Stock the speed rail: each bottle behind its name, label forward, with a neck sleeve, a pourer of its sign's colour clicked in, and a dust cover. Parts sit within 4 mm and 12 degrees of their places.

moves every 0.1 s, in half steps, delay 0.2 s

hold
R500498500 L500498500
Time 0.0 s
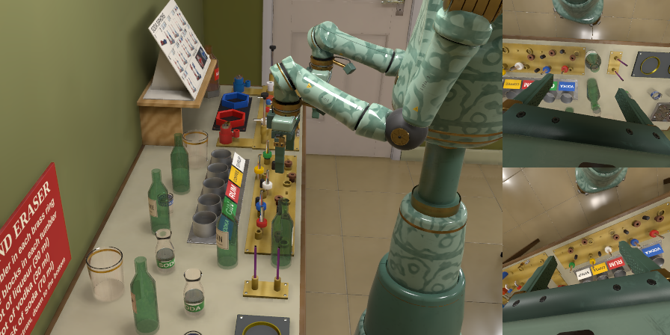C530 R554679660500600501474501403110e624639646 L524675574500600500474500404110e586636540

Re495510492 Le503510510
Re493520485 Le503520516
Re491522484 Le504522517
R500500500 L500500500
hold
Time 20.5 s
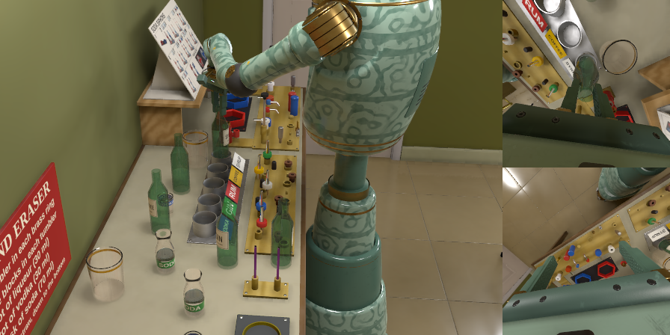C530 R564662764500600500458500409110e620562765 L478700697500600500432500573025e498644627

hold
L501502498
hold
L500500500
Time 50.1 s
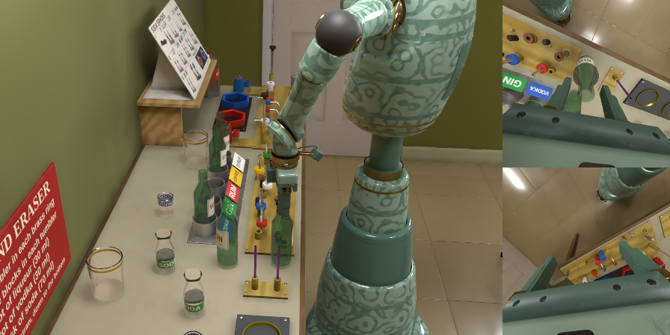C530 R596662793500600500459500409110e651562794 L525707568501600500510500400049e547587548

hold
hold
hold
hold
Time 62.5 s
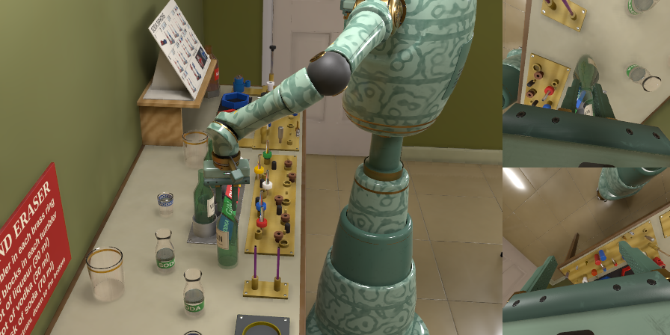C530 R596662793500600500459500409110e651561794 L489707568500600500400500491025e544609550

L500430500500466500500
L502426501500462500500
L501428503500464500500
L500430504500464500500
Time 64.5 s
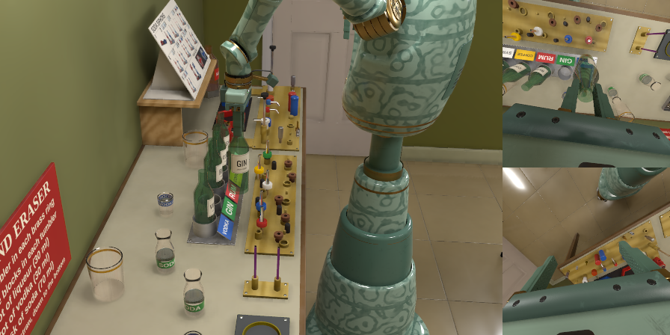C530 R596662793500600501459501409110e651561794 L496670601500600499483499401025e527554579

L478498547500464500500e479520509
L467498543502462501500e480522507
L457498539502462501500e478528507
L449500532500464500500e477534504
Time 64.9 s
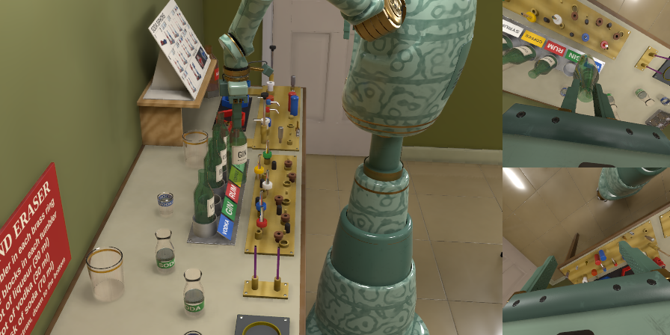C530 R596662793500600500459500409110e651561794 L494670614500600499511499401025e522557584

L446506525501464503500e476532512
L450514520501464503500e475532514
L457520518500464500500e475530521
L465528514500464500500
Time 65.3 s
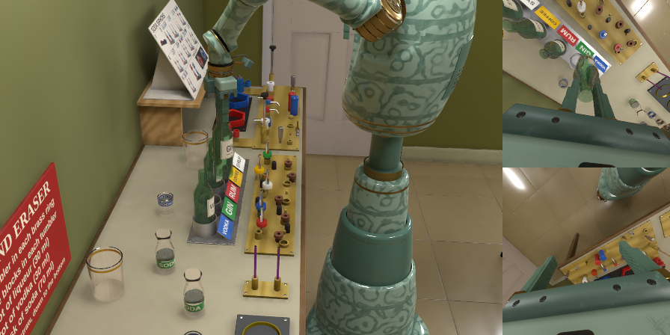C530 R596662793500600500459500409110e651561794 L483671622501600499542499409025e517564586

L474538514501464503500
L482546508501464503500e477538521
L490554505499464502500e479542516
L496550500500470500500
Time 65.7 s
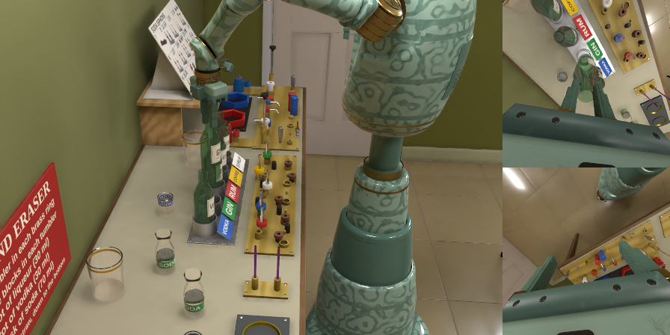C530 R596662793500600500459500409110e651561794 L475678626501600500565499424025e511570592

L500538500500478500500
L502520501500488500500
hold
hold
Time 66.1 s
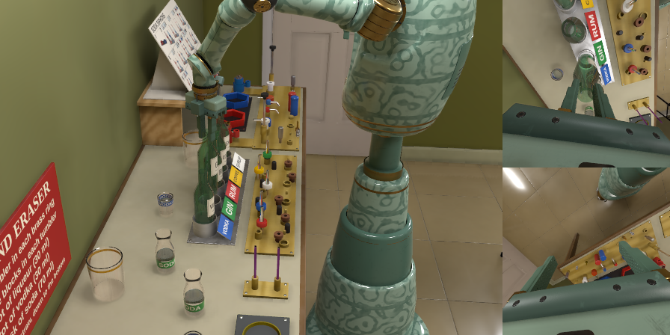C530 R596662793500600500459500409110e651561794 L473689626501600500581499441025e508578596

hold
L501512498
L504528500500502500500e492510521
L506534500e486496565
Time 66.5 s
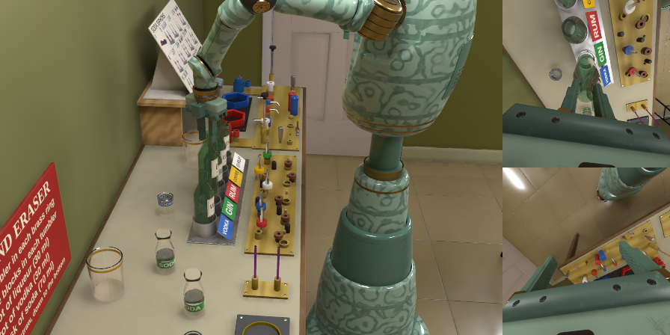C530 R596662793500600500459500409110e651561794 L473689626500600499582499442025e507578596

L503522499e489490562
L496504499e495496530
hold
hold
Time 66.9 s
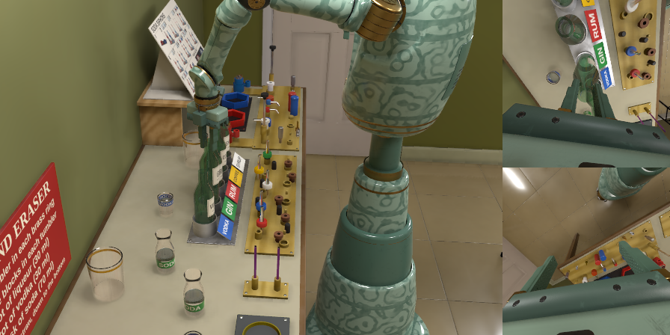C530 R596662793500600500459500409110e651561794 L474696626500600500581499442025e505579605

hold
hold
R502504501 L502496501
R502514501e491504496 L502496501e504498495
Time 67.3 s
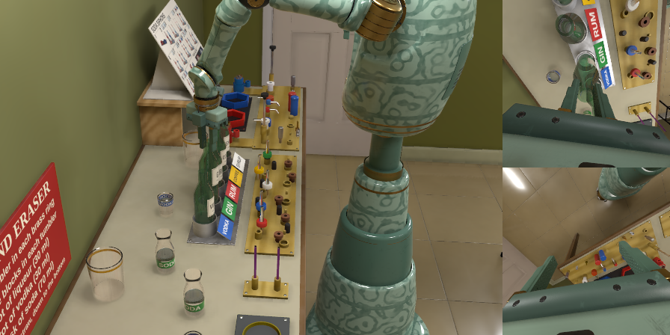C530 R596662793500600500459500409110e651561794 L473696626500600499581499442025e505579606

R501522498e487508495 Le507502494
R499526497e489516494 L501498498e507504492
R500530500e491520496 Le510504491
R502536501e491526496 Le510506491
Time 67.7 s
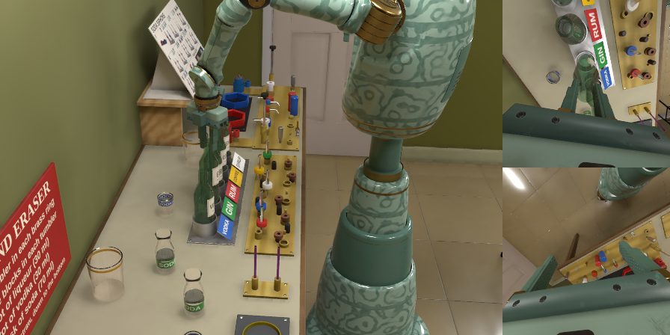C530 R596665793500600500459500409110e649562794 L474696626500600499581499442025e506579606

R502534501e493526497 Le510506491
R500530500e493524497 Le509506493
R500526500e493520497 Le508506495
R503518499e495514496 L500500500e506506496
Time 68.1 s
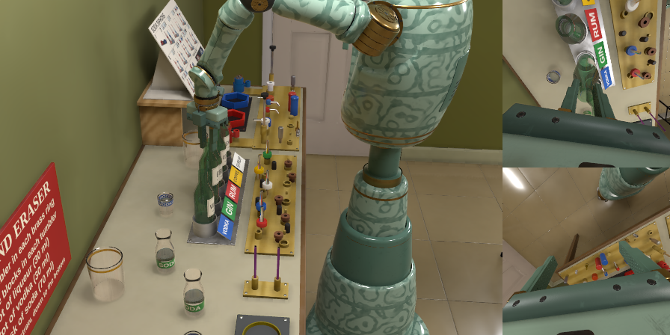C530 R596672793500600500459500409110e647568793 L474695626500600499581499442025e508580604

R502510501e497506497
Re496500499
R501500498
hold
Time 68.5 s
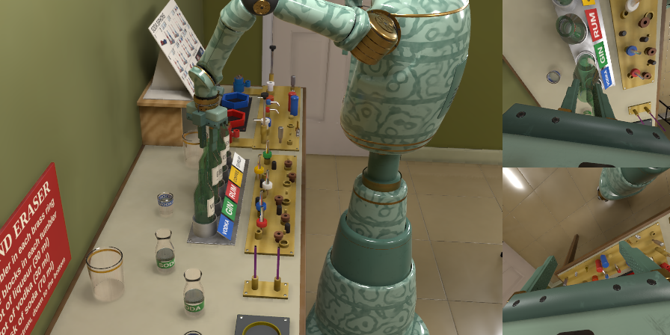C530 R596677793500600500459500409110e646571792 L473695626500600499581499442025e509582603

hold
hold
L500512500e496512494
L500526500e491528490
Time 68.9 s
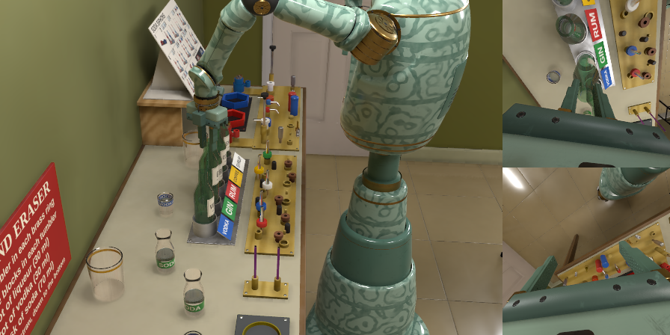C530 R596677793500600500459500409110e646571792 L473695626500600499581499442025e509582603

L498538499e489536489
L498542499e490538488
L500536500e492534486
L502526501e494530487
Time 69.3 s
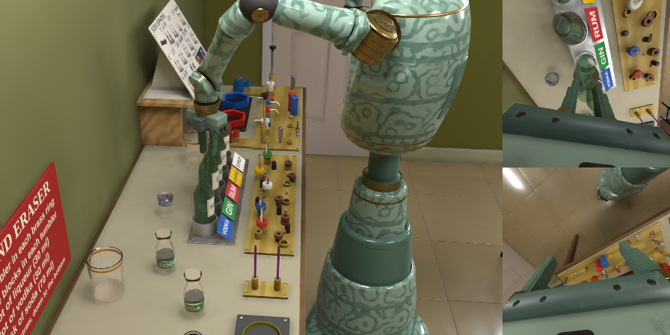C530 R596677793500600500459500409110e646571792 L473701626501600499581499442025e507587602

L502514501
hold
L501504498
L501504498500500500500
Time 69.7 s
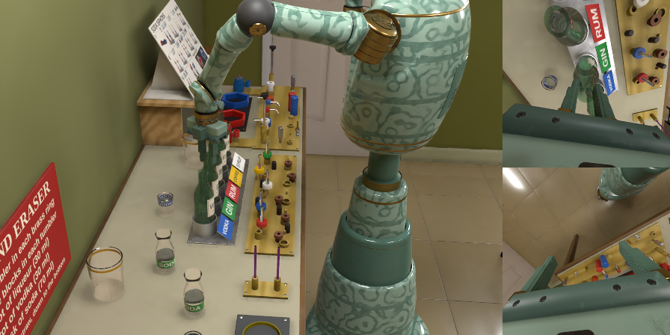C530 R596677793500600500459500409110e646571792 L473706626500600500581499442025e506593599

hold
L500498500
hold
hold
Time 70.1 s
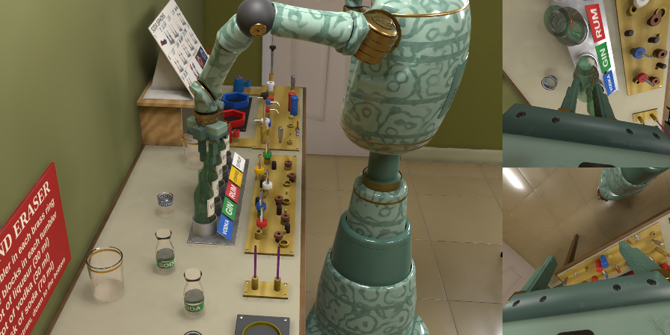C530 R596677793500600500459500409110e646571792 L473706626500600500581500442025e506593599

hold
L500500500500500500521
hold
hold
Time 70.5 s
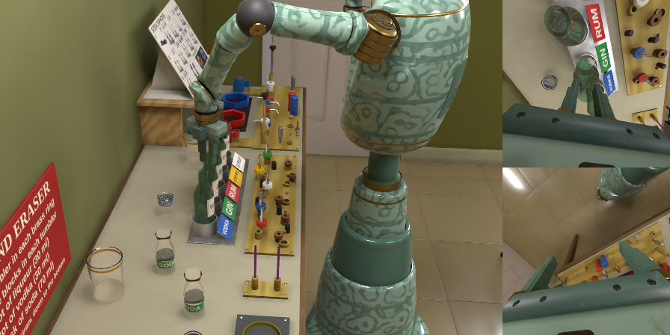C530 R596677793500600500459500409110e646571792 L473706626500600500581499442025e506593599

hold
hold
hold
L501472498500504500500e511486476
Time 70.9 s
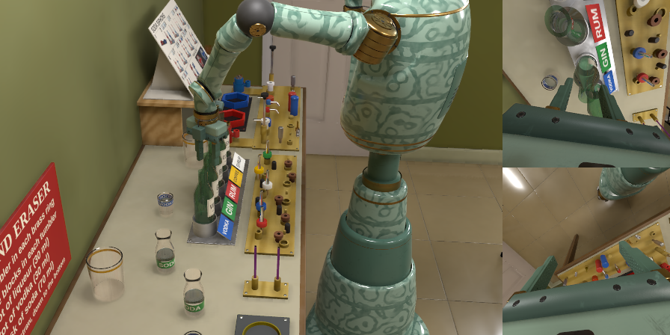C530 R596677793500600500459500409110e646571792 L473707626501600500581499442046e506593599

L503444497500510500500e519474460
L512426490502514501500
L524420477501516503500
L545442455500518500500
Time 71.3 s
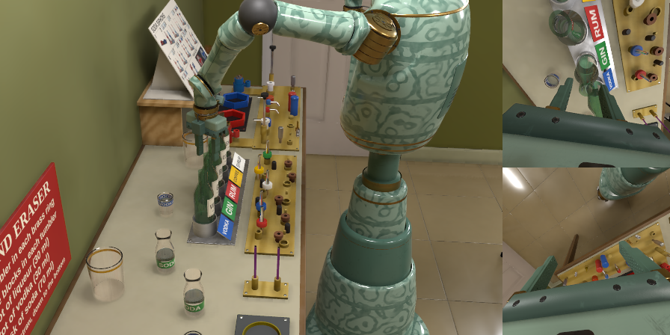C530 R596678793500600500459500409110e646571792 L473702626500600500580499440046e508590595

L564472439498518499500
L574494429498518499500
L576504428499516497500
L576508428499516497500
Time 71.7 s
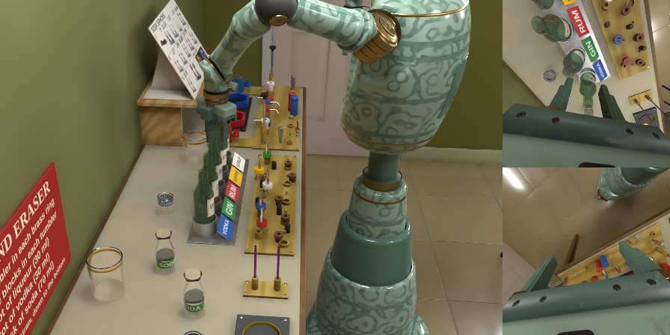C530 R596678793500600500459500409110e646571793 L480689619499600500572501430046e518581581

L576510428498516499497
L579518432498516499500
L578528435499518497500
L572544439499520497500
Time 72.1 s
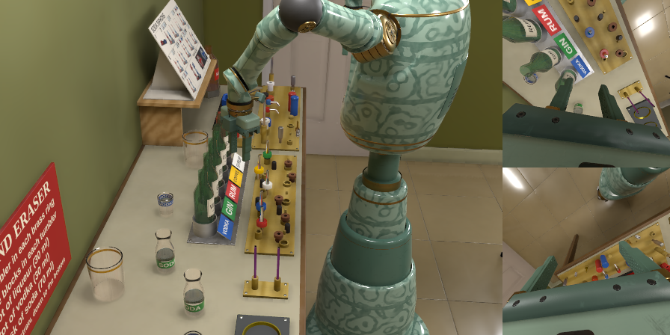C530 R596677793500600500459500409110e646571793 L498690602499600500561501421046e531580566

L567558448500520500500
L556574464500520500500
L544586480498518499500
L531594492498516499500
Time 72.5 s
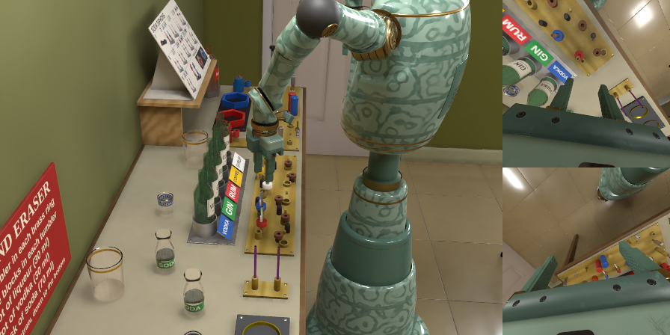C530 R596677793500600500459500409110e646571793 L514699590500600501549501413043e538582559

L520598503500516500500
L514600508500516500500
L512594507497514501500
L509578505499512502500
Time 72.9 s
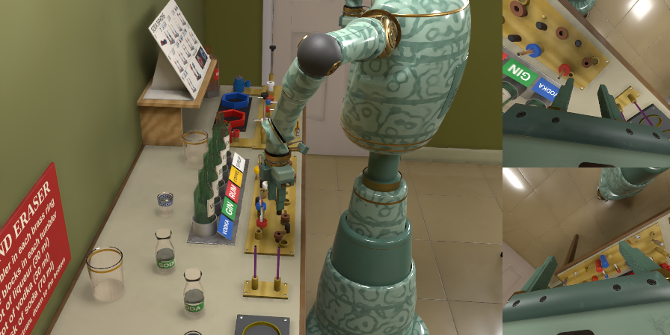C530 R596677793500600500459500409110e646571793 L521719588500600501536501407043e539604552

L503556503500510500500
L501532503
hold
hold
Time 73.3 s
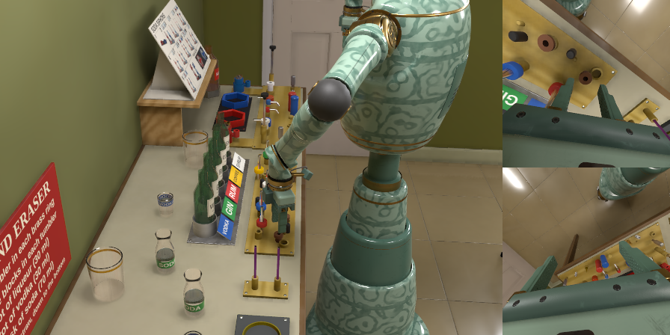C530 R596677793500600500459500409110e646571792 L523737589501600501527500404043e546626549

hold
L500512500
L500524500
L501524503
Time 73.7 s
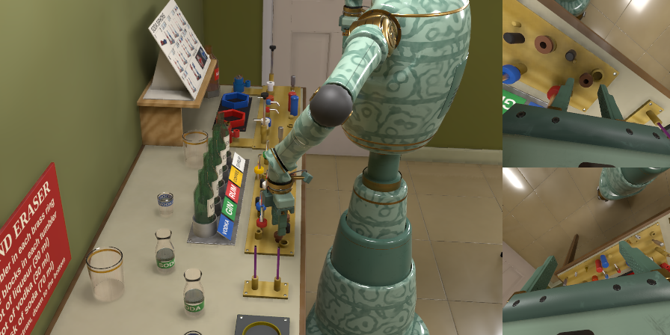C530 R596677793500600500459500409110e646571793 L523738589501600500527500404043e546627549

L502520501499500502500
L500512500
hold
hold
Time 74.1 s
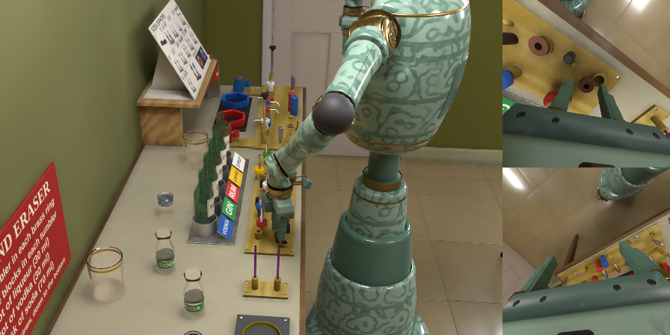C530 R596677793500600500459500409110e646571793 L523743589500600500527500404043e548633549

L500498500500500500478
hold
hold
hold
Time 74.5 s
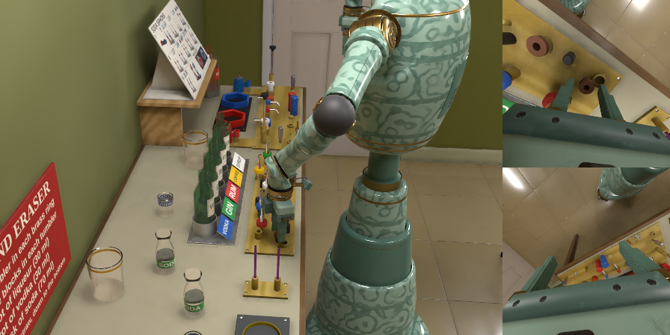C530 R596677793500600500459500409110e646571793 L523744589500600500527500404038e548634550

hold
L500500500500500500495
hold
hold
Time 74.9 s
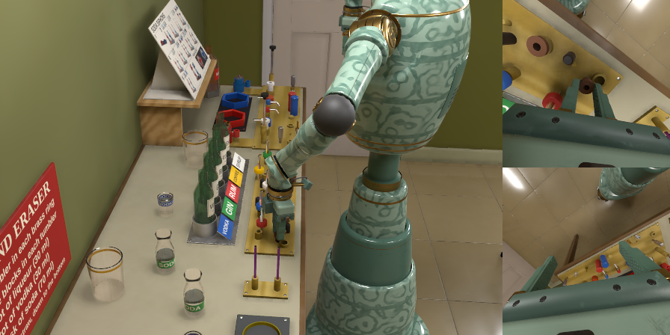C530 R596677793500600500459500409110e646571793 L523744589500600500527500404025e548633550

L500470500500504500500
L498438499500508500500
L486416503500510500500
L473408509501510498500
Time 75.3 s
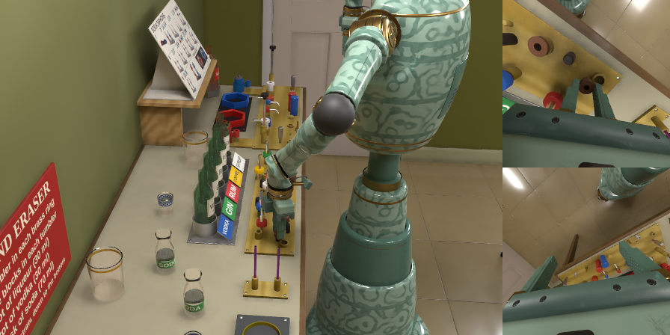C530 R596677793500600500459500409110e646571793 L523741589500600500526500403025e548631549

L457408512501512498500
L443414515500514500500
L434418516500514500500
L430422516501512498500
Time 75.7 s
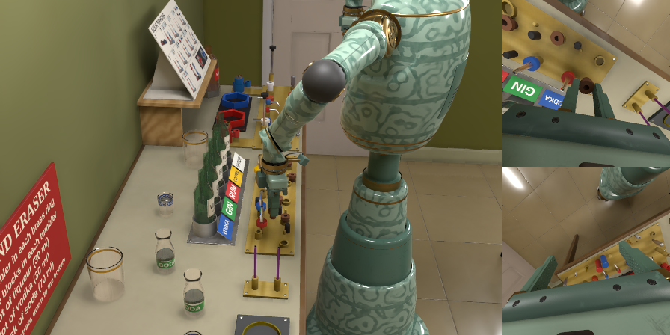C530 R596677793500600500459500409110e646571793 L519725590500600500519500402025e541612550

L427428517501512498500
L426430519500512500500
L427440517499512502500
L430450514500510500500e516616491
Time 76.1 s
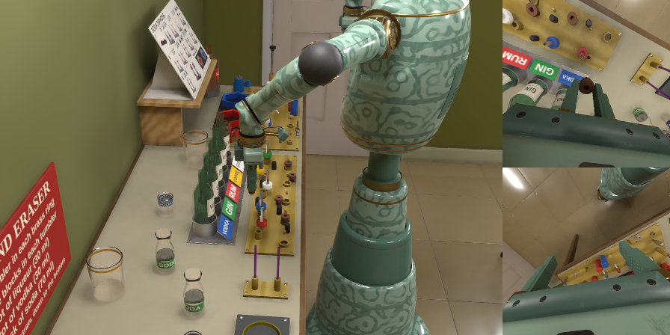C530 R596677793500600500459500409110e646571793 L504707594500600500509500400025e539605552

L427458513500508500500e509658510
L419466517499510502500e481642540
L419478521499512502500e457596557
L430490523497510501500
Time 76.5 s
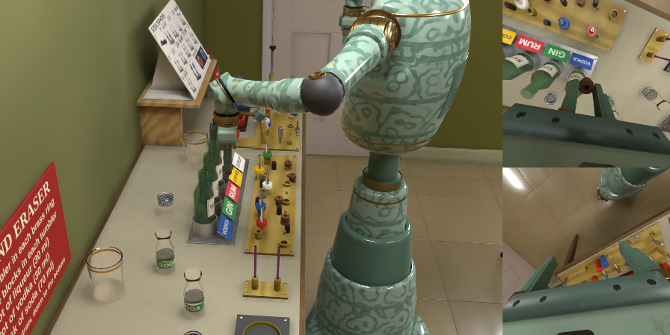C530 R596678793500600500459500409110e646571792 L489694597500600501501501400025e541626551

L451498518497506501500
L476502508
L496502500
hold
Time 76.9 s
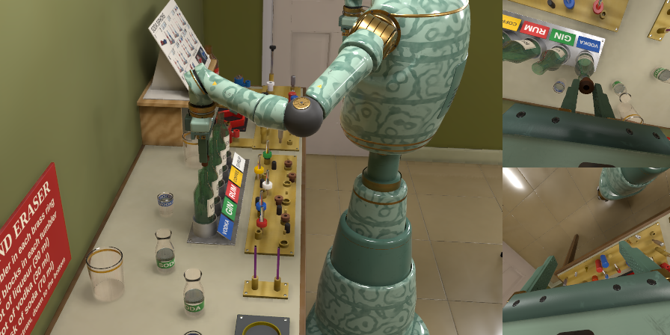C530 R596678793500600500459500409110e646571792 L472690602500600500492500400025e532641562

L500500500500500500500
L500500500
L500506500
L501516503
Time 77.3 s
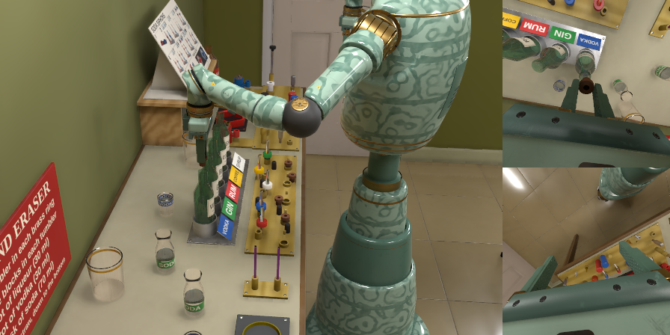C530 R596677793500600500459500409110e646571792 L471690602500600500492500400025e532641563

L500526504
L499530502
L500530500
L502528501
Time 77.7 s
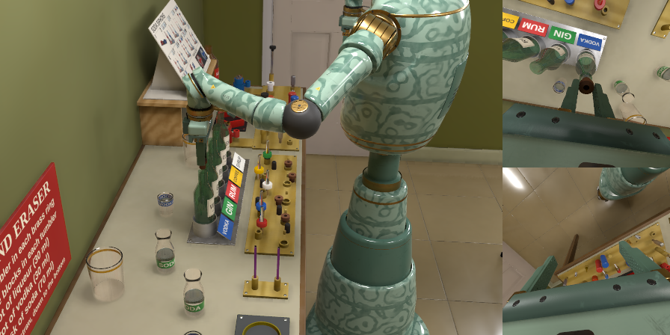C530 R596677793500600500459500409110e646571792 L471692602500600500492500400025e532643564

L502522501
hold
hold
L500504500
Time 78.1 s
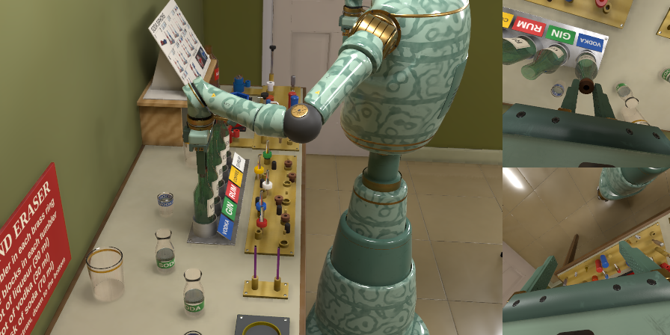C530 R596677793500600500459500409110e646571792 L471699603500600500492500400025e533646565

hold
L500504500500500500516
hold
hold
